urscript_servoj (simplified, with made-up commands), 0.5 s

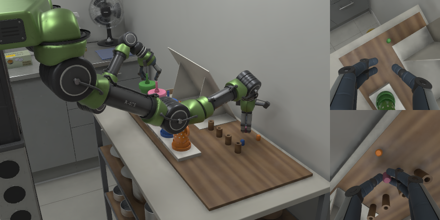R joints -9 50 50 27 -69 137, 779 -57 968, 1 0 -100, -64 -77 -1, 7, tips 0 -12 145, 12 11 147, -12 14 146. L joints 34 25 106 35 -97 118, 585 494 1042, 23 21 -95, 80 -60 6, 30, tips 0 24 146, 12 -24 146, -12 -23 146. Torso joints 637. Base. Camera -38 -1155 1698, 35 83 -43, 91 -40 -4
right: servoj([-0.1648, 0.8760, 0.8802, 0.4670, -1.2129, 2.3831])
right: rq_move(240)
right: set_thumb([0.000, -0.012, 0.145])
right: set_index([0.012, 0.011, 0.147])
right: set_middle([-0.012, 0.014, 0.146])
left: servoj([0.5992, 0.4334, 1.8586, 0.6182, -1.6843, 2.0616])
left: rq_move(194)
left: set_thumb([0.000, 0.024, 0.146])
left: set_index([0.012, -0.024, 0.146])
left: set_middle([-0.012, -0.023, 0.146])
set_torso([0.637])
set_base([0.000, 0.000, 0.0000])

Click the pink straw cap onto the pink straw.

right: servoj([-0.3048, 0.6357, 1.5120, 0.6259, -1.4843, 2.1695])
right: rq_move(255)
right: set_thumb([0.000, -0.008, 0.144])
right: set_index([0.012, 0.007, 0.146])
right: set_middle([-0.012, 0.010, 0.145])
left: servoj([0.5982, 0.4336, 1.8572, 0.6172, -1.6830, 2.0614])
left: set_thumb([0.000, 0.024, 0.145])
left: set_middle([-0.012, -0.024, 0.146])
set_base([0.000, 0.000, -0.0001])
